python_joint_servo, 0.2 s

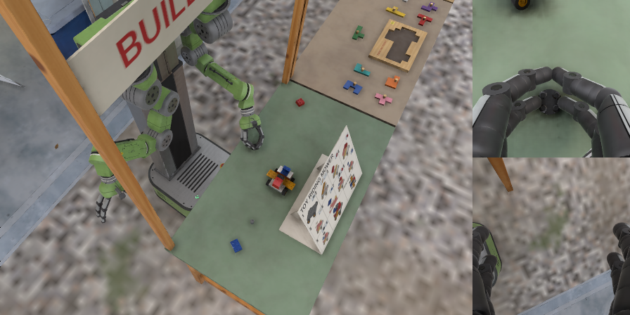R joints 83 -29 44 121 116 164 129, 158 -502 144, 20 -29 -94, -20 -95 24, 126, tips 18 -74 147, 18 74 147, -18 74 147, -18 -74 147. L joints -7 -66 57 102 39 -67 75, 378 85 32, 54 -37 -75, -57 -82 0, 0, tips 18 7 146, 18 -6 146, -18 -19 146, -18 16 146. Torso joints 656. Base. Camera 801 -612 1387, -29 39 -87, 80 60 0
right.servo_j([1.455, -0.500, 0.767, 2.120, 2.028, 2.869, 2.252])
right.gripper.move(0.126)
right.move_thumb(0.018, -0.074, 0.147)
right.move_index(0.018, 0.074, 0.147)
right.move_middle(-0.018, 0.074, 0.147)
right.move_ring(-0.018, -0.074, 0.147)
left.servo_j([-0.122, -1.147, 0.992, 1.779, 0.686, -1.171, 1.309])
left.gripper.move(0.000)
left.move_thumb(0.018, 0.007, 0.146)
left.move_index(0.018, -0.006, 0.146)
left.move_middle(-0.018, -0.019, 0.146)
left.move_ring(-0.018, 0.016, 0.146)
torso.move(0.656)
base.move(0.000, 0.000, 0.000)

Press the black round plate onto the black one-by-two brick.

left.servo_j([-0.120, -1.156, 1.004, 1.790, 0.690, -1.187, 1.318])
left.move_thumb(0.018, 0.003, 0.145)
left.move_index(0.018, -0.001, 0.144)
left.move_middle(-0.018, -0.014, 0.145)
left.move_ring(-0.018, 0.011, 0.145)
